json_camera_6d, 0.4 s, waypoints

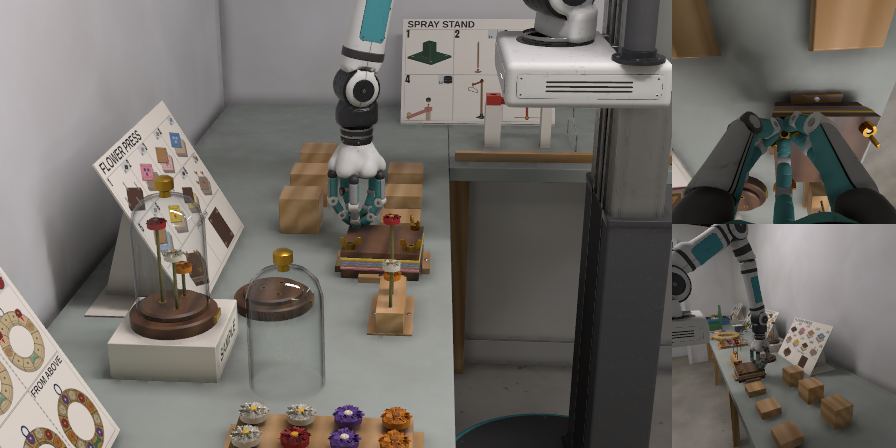R 40 -12 1899, 1 93 35, 47 31 -83, 12, tips 0 -12 145, 11 -6 145, 9 12 146, -9 12 146, -12 -6 145. Base. Camera 730, -1 -94 -35
{"arm": {"position": [0.040, -0.012, 1.899], "rotation": [0.885, -0.177, 0.431, 0.466, 0.308, -0.829], "gripper": 0.012, "thumb": [0.000, -0.012, 0.145], "index": [0.011, -0.006, 0.145], "middle": [0.009, 0.012, 0.146], "ring": [-0.009, 0.012, 0.146], "little": [-0.012, -0.006, 0.145]}, "base": [0.000, 0.000, 0.000]}

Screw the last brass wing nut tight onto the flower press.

{"arm": {"position": [0.042, -0.010, 1.900], "rotation": [0.930, 0.121, -0.347, -0.367, 0.331, -0.869], "gripper": 0.000, "thumb": [0.000, -0.003, 0.140], "index": [0.002, 0.003, 0.139], "middle": [-0.005, -0.004, 0.134], "ring": [0.001, -0.006, 0.134], "little": [-0.001, 0.005, 0.137]}, "base": [0.000, 0.000, 0.000]}
